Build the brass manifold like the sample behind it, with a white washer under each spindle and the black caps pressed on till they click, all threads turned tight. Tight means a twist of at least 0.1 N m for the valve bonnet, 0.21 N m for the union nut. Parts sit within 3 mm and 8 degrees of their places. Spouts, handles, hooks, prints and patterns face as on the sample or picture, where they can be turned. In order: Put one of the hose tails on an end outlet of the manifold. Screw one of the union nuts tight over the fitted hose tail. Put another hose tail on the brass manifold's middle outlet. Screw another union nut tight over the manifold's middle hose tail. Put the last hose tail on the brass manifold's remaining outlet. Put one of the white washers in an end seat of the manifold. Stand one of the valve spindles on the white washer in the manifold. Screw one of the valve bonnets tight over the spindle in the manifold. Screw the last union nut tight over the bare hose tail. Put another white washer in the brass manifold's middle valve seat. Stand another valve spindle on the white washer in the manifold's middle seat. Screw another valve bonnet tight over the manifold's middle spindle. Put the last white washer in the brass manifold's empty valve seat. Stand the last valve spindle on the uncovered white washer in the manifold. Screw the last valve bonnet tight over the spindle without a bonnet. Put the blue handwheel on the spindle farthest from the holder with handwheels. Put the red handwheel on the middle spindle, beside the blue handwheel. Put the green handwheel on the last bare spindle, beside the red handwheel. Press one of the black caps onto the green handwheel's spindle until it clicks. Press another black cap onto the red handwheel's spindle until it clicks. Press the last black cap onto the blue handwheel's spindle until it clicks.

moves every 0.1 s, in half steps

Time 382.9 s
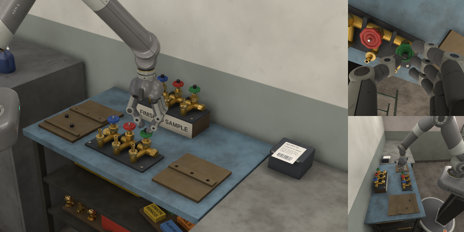C529 R481698596500600500597500475013t500481676i530517678m500517679r470517678e409562582

Rt500505500i500495500m500494500r500494500
Rt500505500i500495500m500494500r500494500
Rt500505500i500495500m500494500r500494500
Rt500505500i500495500m500494500r500494500
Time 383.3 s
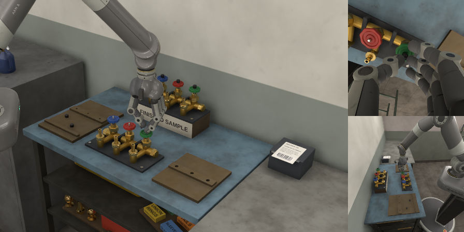C529 R481698596500600500597500475002t500486676i530512678m500511679r470511678e409562582

Rt500505500i500495500
Rt500502499i500499499m500498499r500498499
R500504500t500509496i500495498m500494497r500495498
R500512500t500507498i500497499m500494498
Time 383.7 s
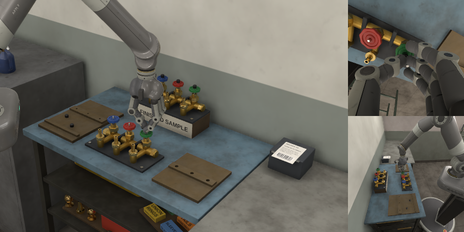C529 R481699596500600500597500475000t500490675i530507677m500509678r470505677e409563582

R500516500t500503499i500499500m500496499r500499500
R500516500t500503499i500500501m500495498r500499500
R500522500t500503499
R500526500
